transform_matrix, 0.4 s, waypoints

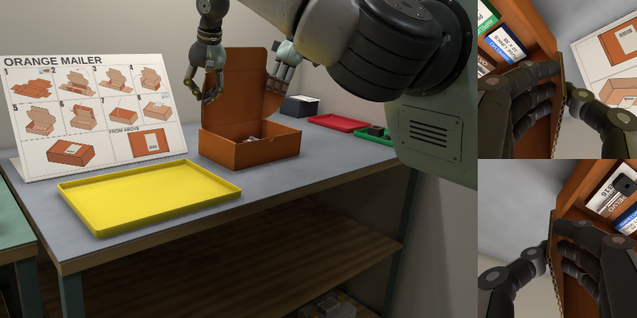R 695 -93 178, 25 15 -96, -68 73 -7, 0, tips 0 -10 144, 23 5 145, 0 7 146, -23 9 147. L 657 178 177, 27 -5 -96, 45 89 8, 0, tips 0 9 142, 23 -7 145, 0 -8 145, -23 -10 146. Base. Camera -260 649 367, 79 -51 -33, -53 -85 5
right matrix: -0.691 -0.677 0.253 0.695 -0.664 0.733 0.148 -0.093 -0.285 -0.066 -0.956 0.178; gripper: 0.000; thumb: 0.000 -0.010 0.144; index: 0.023 0.005 0.145; middle: 0.000 0.007 0.146; ring: -0.023 0.009 0.147
left matrix: -0.849 0.452 0.274 0.657 0.456 0.889 -0.053 0.178 -0.267 0.080 -0.960 0.177; gripper: 0.000; thumb: 0.000 0.009 0.142; index: 0.023 -0.007 0.145; middle: 0.000 -0.008 0.145; ring: -0.023 -0.010 0.146
base: 0.000 0.000 0.000

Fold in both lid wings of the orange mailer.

right matrix: -0.937 -0.151 0.314 0.678 -0.123 0.987 0.108 -0.072 -0.326 0.062 -0.943 0.175; thumb: 0.000 0.001 0.139; index: 0.023 0.002 0.144; middle: 0.000 0.002 0.143; ring: -0.023 0.000 0.143
left matrix: -0.934 -0.151 0.323 0.646 -0.157 0.988 0.007 0.152 -0.320 -0.044 -0.946 0.174; thumb: 0.000 0.002 0.139; index: 0.023 -0.006 0.145; middle: 0.000 -0.005 0.144; ring: -0.023 -0.003 0.143
